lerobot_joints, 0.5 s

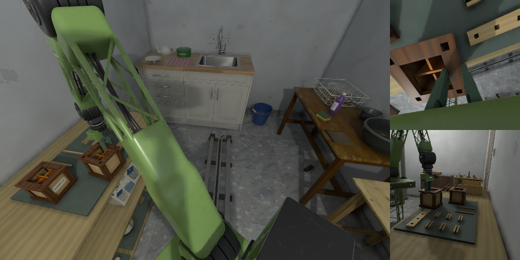R joints 1 35 116 1 29 -25, 758 -12 133, 0 1 -100, 39 -92 0, 27. Torso joints 636. Base. Camera -3 131 767, 51 -57 -64, -74 -67 0
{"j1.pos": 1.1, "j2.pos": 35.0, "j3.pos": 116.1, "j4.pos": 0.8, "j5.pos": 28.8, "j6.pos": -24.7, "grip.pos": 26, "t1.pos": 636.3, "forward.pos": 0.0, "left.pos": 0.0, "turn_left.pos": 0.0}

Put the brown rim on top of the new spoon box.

{"j1.pos": 1.1, "j2.pos": 35.8, "j3.pos": 116.4, "j4.pos": 0.9, "j5.pos": 27.7, "j6.pos": -24.9, "grip.pos": 0, "t1.pos": 636.3, "forward.pos": 0.0, "left.pos": 0.1, "turn_left.pos": 0.0}
